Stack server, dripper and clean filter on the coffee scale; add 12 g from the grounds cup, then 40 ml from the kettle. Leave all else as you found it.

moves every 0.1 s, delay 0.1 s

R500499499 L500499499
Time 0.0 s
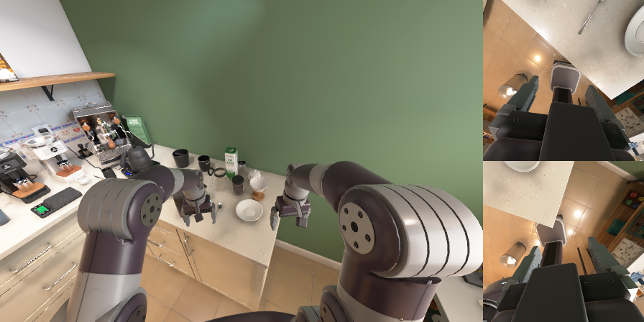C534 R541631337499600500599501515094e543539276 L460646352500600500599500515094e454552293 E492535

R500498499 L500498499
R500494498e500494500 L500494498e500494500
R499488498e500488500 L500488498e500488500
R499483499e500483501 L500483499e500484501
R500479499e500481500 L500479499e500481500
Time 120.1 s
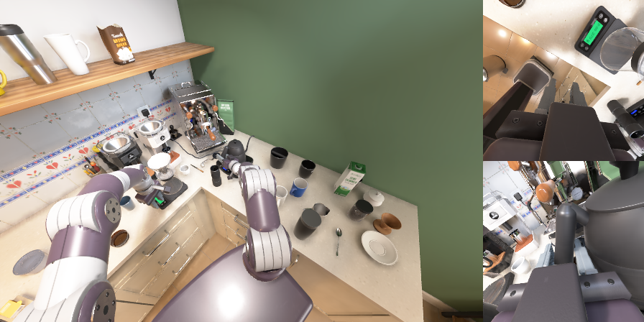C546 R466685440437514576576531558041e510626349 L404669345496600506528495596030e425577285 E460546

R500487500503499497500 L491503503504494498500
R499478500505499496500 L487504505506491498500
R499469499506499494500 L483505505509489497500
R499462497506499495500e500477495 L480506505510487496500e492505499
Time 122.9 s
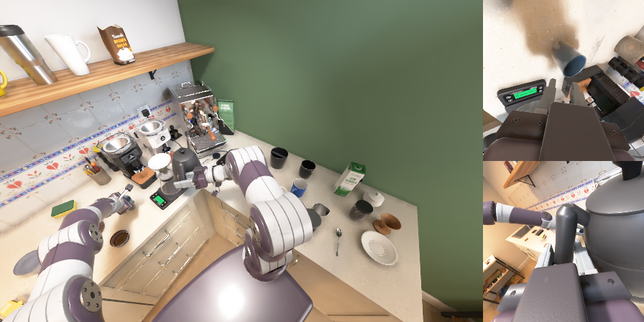C546 R429639345403515480485527595042e504575317 L354687359475576559431443545030e403603279 E460546

R487494456504486501500
R488493460504487502500
R489492464503488502500
R490491473500491500500
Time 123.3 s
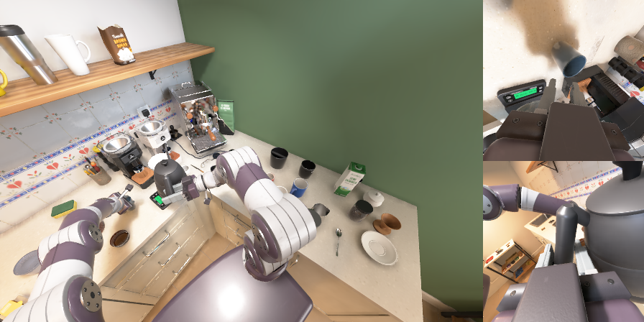C546 R424638329408515463468528591042e500574314 L354687360475576559431443545030e403603279 E460546

R491490482498493499500
R493489491498496500500
R496489499498498500500
R498490503498500500500
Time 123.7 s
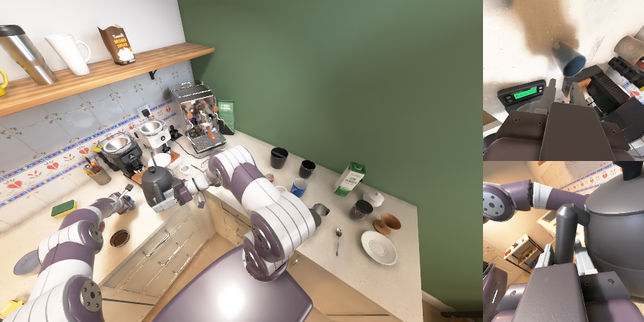C546 R421635323413516453461538584042e497572315 L354687360475576559431443545030e403603279 E460546

R499491504499501501500
R500492503500500501500
R500493502500500501500
R499494501501500501500
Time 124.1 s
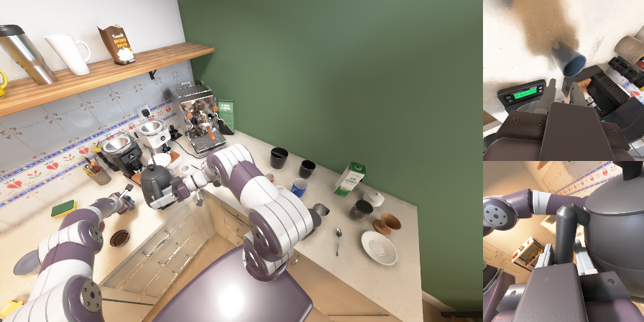C546 R420633324414514452463545581042e497572315 L354687360475576559431443545030e403603279 E460546

R500495500502500501500
hold
hold
hold
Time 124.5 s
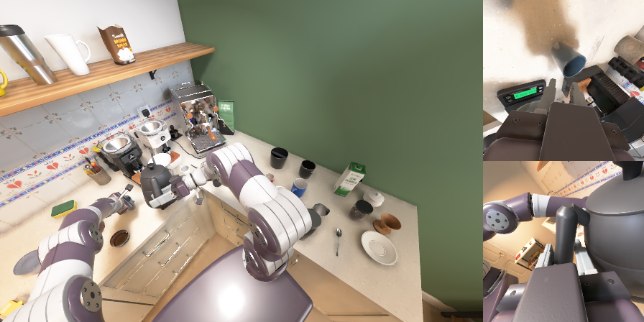C546 R420632325414515452463547580042e497572316 L354687359475576559431443545030e403603279 E460546

hold
hold
L502498498
hold
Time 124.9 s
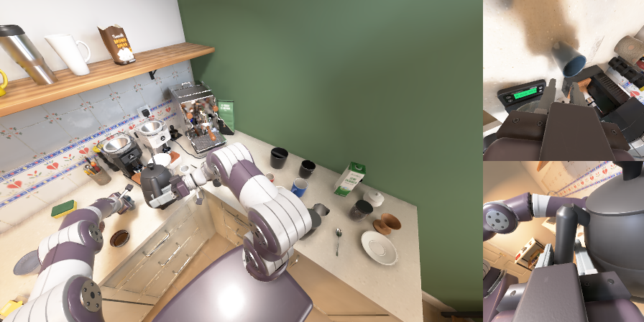C546 R420632325414515452463547580042e497572316 L354687359475576559431443545030e403602279 E460546

hold
hold
R501484502497500498500
R502472504490501494500 L501499498
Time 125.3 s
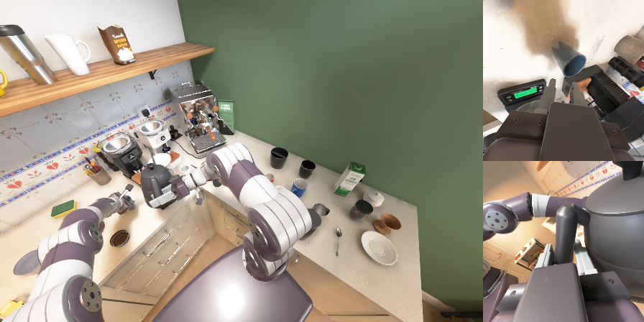C546 R420630325414515451464552578042e497570315 L354687359475576559431443545030e404602279 E460546

R502467505489501493500
R502469505490500495500
R501478503496500499500
R501490501501500501500
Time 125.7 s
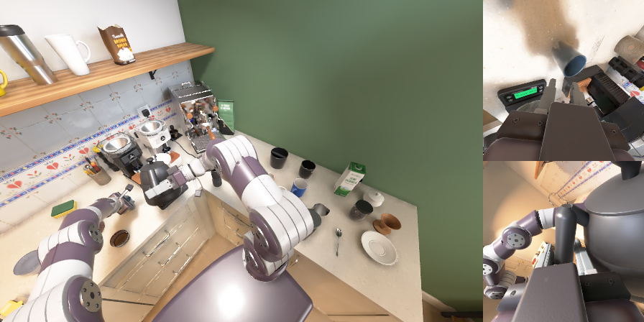C546 R420620327416516448472568567041e498564315 L354687359475576560431443545030e403603279 E460546

L501499498
R501497499503500502500
hold
hold
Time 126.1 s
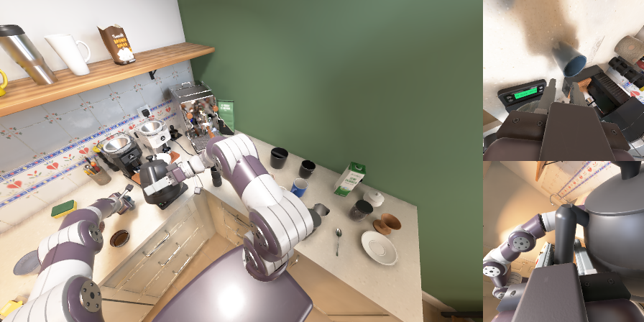C546 R420619328416515448471569567041e498564314 L354687359475576559431443545030e404602279 E460546

R500493499501500500500
R499491501499500500500
R499493501500500501500
hold
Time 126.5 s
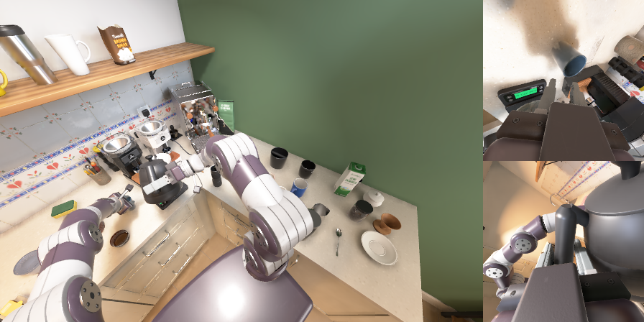C546 R419618328416515448473571564041e498564315 L354687359475576560431443545030e403602279 E460546

R501496499
hold
hold
hold
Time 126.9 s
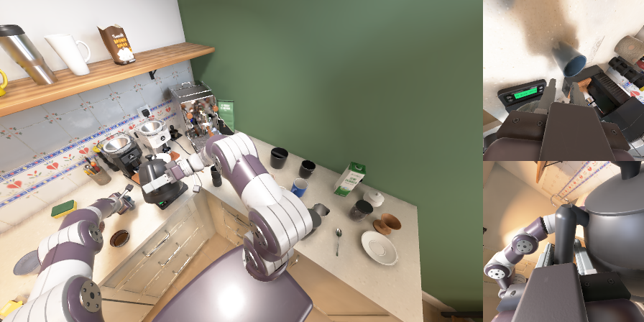C546 R419617328416515448473572564041e498564315 L354687359475576559431443545030e403602279 E460546

hold
hold
hold
hold
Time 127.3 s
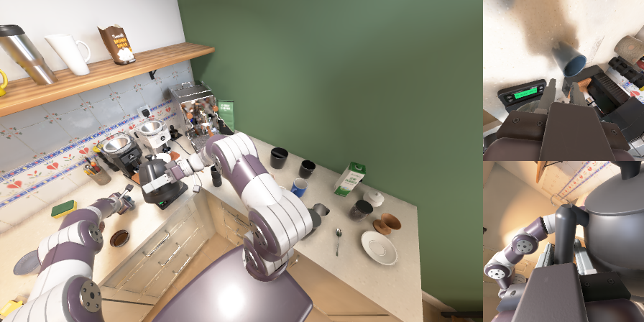C546 R419617328416515448473572564041e498564315 L354687359475576559431443545030e403602279 E460546

hold
hold
hold
hold
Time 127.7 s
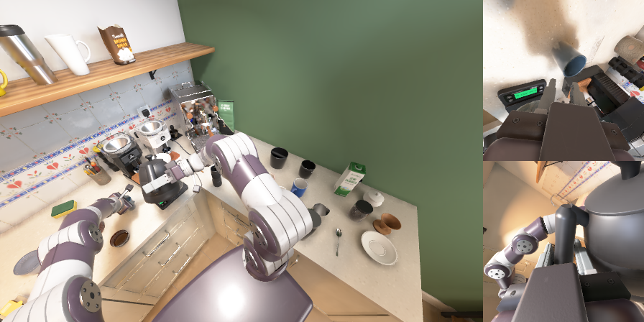C546 R419617328416515448473572564041e498564315 L354687359475576559431443545030e403602279 E460546

hold
hold
hold
hold
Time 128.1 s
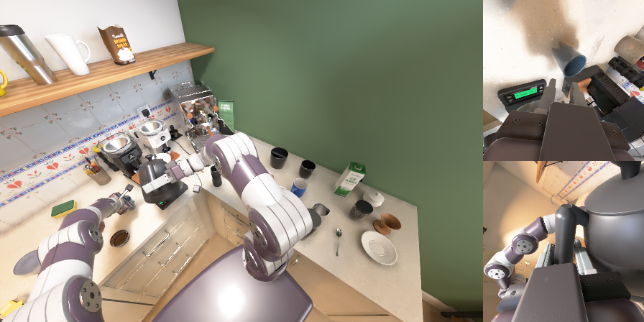C546 R419617328416515448473572564041e498564315 L354687359475576559431443545030e403602279 E460546

hold
hold
hold
hold
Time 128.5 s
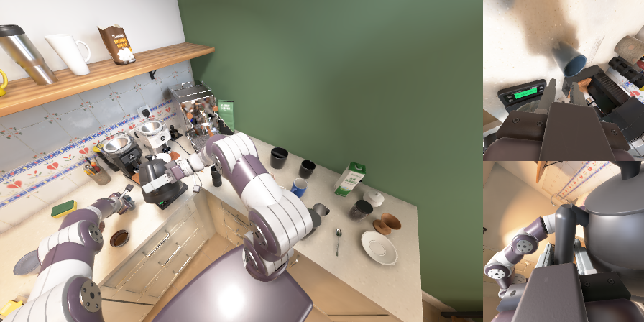C546 R419617328416515448473572564041e498564315 L354687359475576559431443545030e403602279 E460546

hold
hold
hold
hold
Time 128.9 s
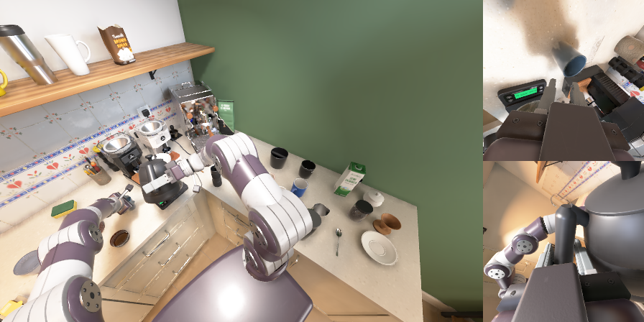C546 R419617328416515448473572564041e498564315 L354687359475576559431443545030e403602279 E460546

hold
hold
hold
hold
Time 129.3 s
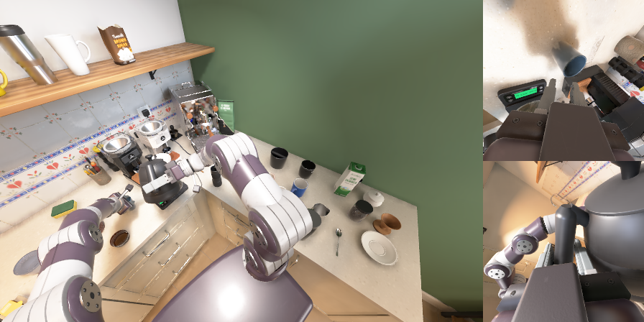C546 R419617328416515448473572564041e498564315 L354687359475576559431443545030e403602279 E460546

hold
hold
hold
hold
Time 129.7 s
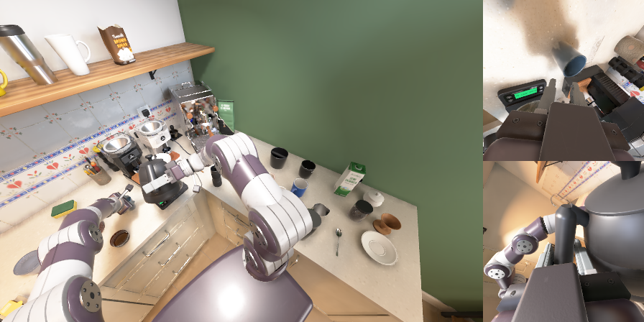C546 R419617328416515448473572564041e498564315 L354687359475576559431443545030e403602279 E460546

hold
hold
hold
hold
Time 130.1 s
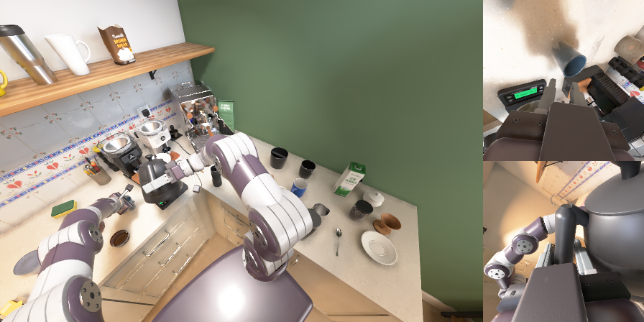C546 R419617328416515448473572564041e498564315 L354687359475576559431443545030e403602279 E460546

hold
hold
hold
hold
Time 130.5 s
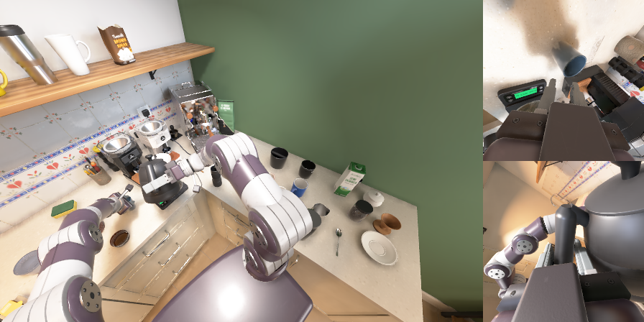C546 R419617328416515448473572564041e498564315 L354687359475576559431443545030e403602279 E460546

hold
hold
R501498498
R501501497505500503500
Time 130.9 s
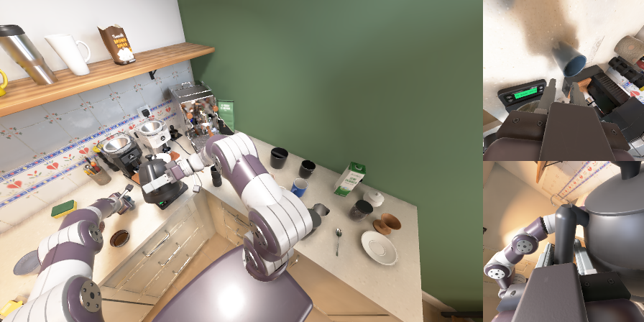C546 R419618328416515448473572564041e498564315 L354687359475576559431443545030e403602279 E460546

R501506496509500505500
R501514495513500507500
R502520493515499508500
R501523493516499509500
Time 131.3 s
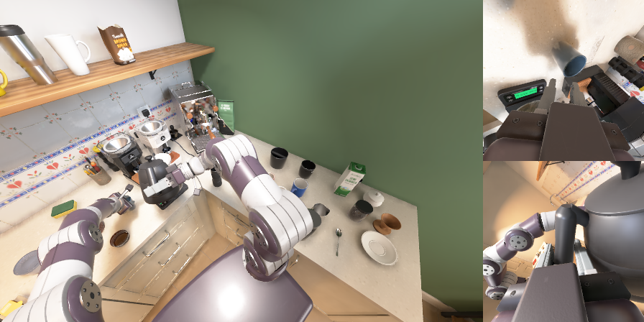C546 R419624326415515450466558574041e497567315 L354687359475576559431443545030e403602279 E460546

R501520493515500508500
R502511495510500505500
hold
hold
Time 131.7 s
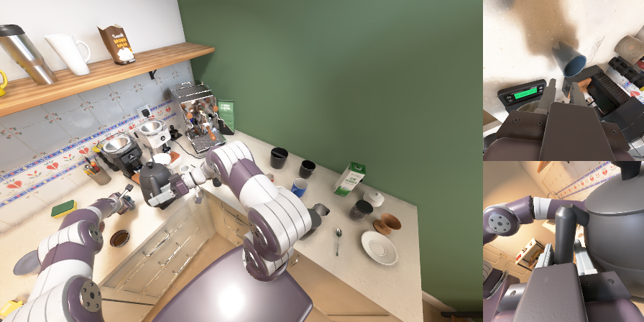C546 R419631325414515452463547580041e497570316 L354687359475576559431443545030e404602279 E460546

hold
hold
hold
hold
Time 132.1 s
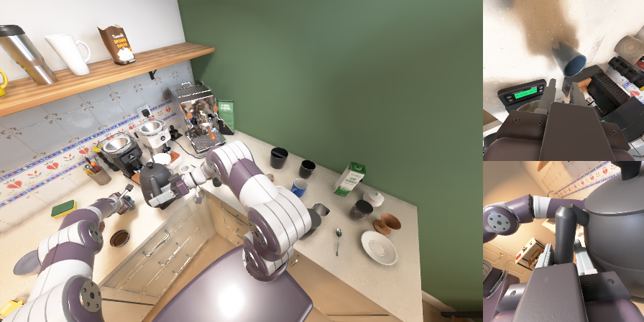C546 R419631325414515451463547580041e496570316 L354687359475576559431443545030e403602279 E460546

hold
hold
hold
hold
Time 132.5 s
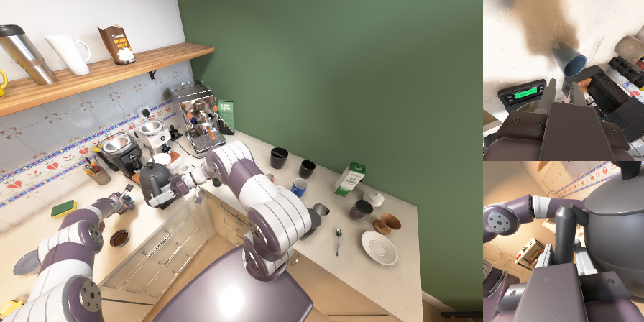C546 R419631325414515451463547580041e496570316 L354687359475576559431443545030e403602279 E460546

hold
hold
hold
hold
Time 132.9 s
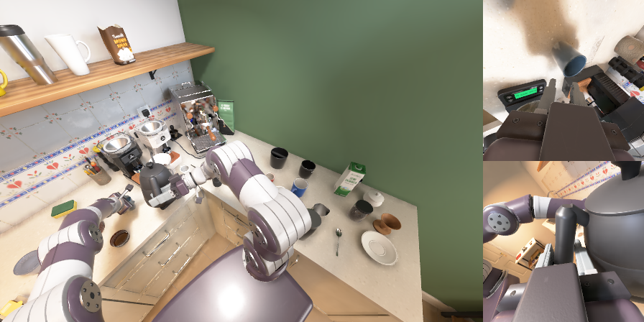C546 R419631325414515451463547580041e496570316 L354687359475576559431443545030e403602279 E460546

hold
hold
hold
hold
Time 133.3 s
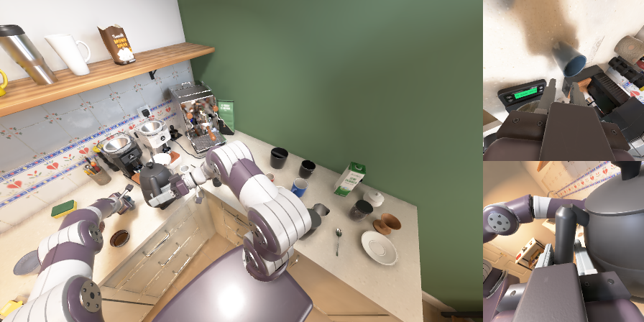C546 R419631325414515451463547580041e496570316 L354687359475576559431443545030e403602279 E460546

R502499497505500502500 L507499491500500500540
R503501496507500503500 L512499483500500500540
R506503494509501504500 L516497479500500500540
R508506494510501504500 L517498477500500500524
